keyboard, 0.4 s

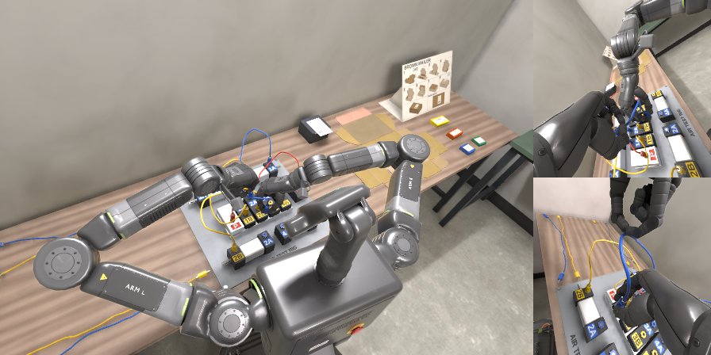R 83 842 581, -14 96 -23, -95 -6 32, 8, tips 15 34 124, 24 55 125, 6 59 125, -11 42 56, -22 42 51. L 13 736 556, 13 98 14, -69 19 -69, 0, tips 18 -39 107, 20 -52 109, 7 -45 63, -10 -43 56, -22 -42 51. Base. Camera 1863, 7 76 64, 100 -10 0

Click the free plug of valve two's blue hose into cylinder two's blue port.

R> d5 f68 s7 x8 L> d1 f87 s14 e15
